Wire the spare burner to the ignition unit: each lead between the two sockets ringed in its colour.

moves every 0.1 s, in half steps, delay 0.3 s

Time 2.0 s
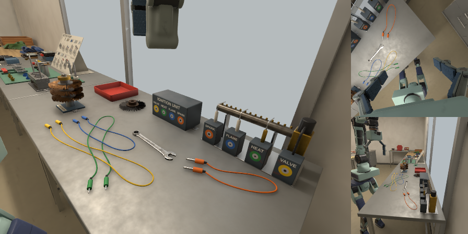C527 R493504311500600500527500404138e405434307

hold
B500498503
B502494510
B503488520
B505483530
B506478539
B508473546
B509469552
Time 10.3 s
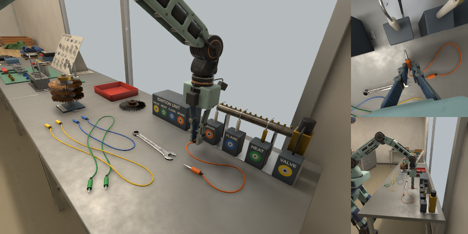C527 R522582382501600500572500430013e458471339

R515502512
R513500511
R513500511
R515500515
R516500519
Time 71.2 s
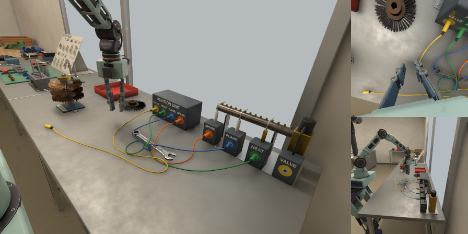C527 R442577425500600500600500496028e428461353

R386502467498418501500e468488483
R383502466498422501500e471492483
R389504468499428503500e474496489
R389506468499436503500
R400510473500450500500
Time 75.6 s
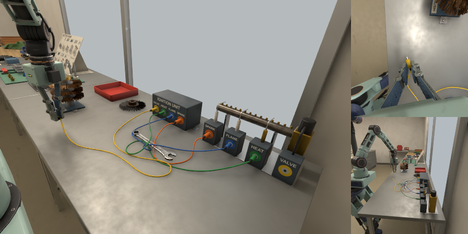C527 R400577402500600501545499589011e419449339

R618498455499538498500e533484472
R623500454499540498500e535486475
R620500454499540498500e533490481
R618500455499542498500e533494485
R619500456499542498500e532498488
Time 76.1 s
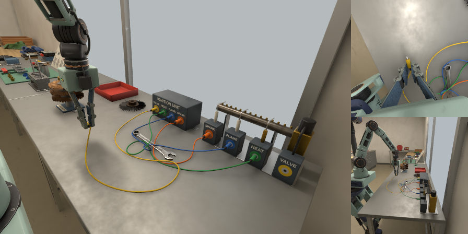C527 R433577390500600500572500569011e430443330

R619500456499542498500e532500492
R618500455499542498500e534502496
R618500455499542498500e537504501
R621500455499544498500e539508505
R619500456499544498500e542512507
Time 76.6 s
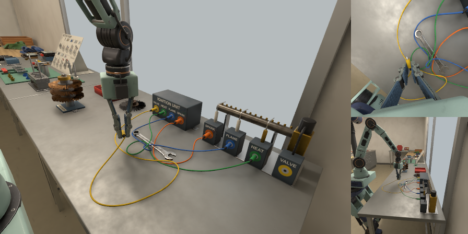C527 R466577377500600500594500535011e440442326

R620500454499542498500e546516510
R620500454499542498500e548518511
R618500455499540498500e552522514
R620500454501540497500e555526514
R618500455501538497500e557530514
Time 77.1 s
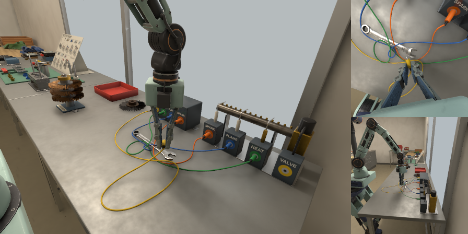C527 R499577365500600500600500495011e452445327

R618500455501536497500
R617500457499536498500
R621500455499534498500
R617502457502530499500
R617506460502528499500
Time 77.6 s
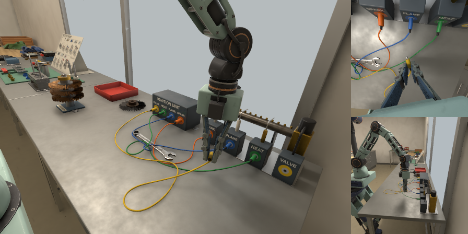C527 R532577352500600500591500458011e468452330

R614512468501526497500
R587522489499518498500
R556526505501510497500
R527518509
hold
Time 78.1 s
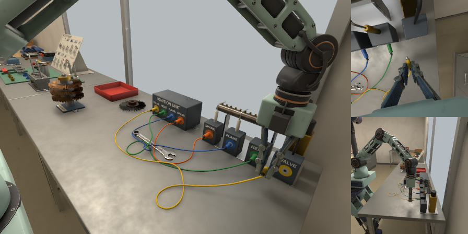C527 R565578341499600500575501434011e489468330

R499498503499500498500
hold
hold
R505500502
R511502503
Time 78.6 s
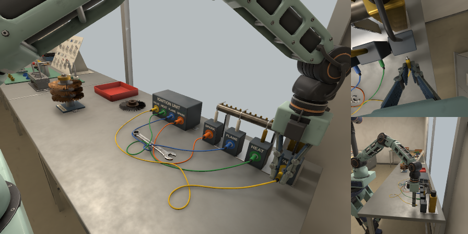C527 R573582342500600500572500430011e494475331

R512502505
R511502508
R512500510
R513500511e505516509
R514500513502500499500
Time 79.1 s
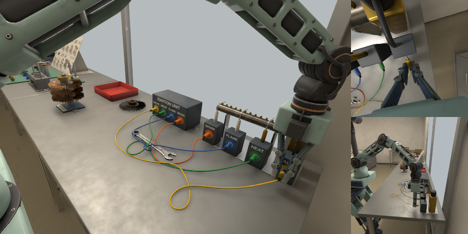C527 R574582343500600500572500430011e495476331

R515498515
R520498521504500495500
R525496526505500493500
R529496530507500492500
R532496535
